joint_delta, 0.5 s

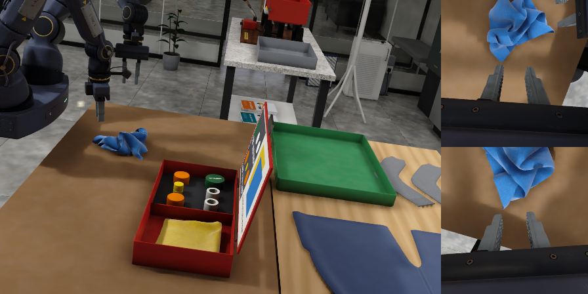R joints -36 37 -9 126 -26 26 29, 329 -46 937, 4 5 -100, 41 -91 -3, 33. L joints 6 25 28 115 -25 44 -43, 396 79 1032, 5 -26 -97, -99 -17 0, 30. Torso joints 587. Base. Camera 733 -1647 1573, 0 92 -39, 99 6 13

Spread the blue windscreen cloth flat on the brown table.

R415584458484573478673500 B500500500
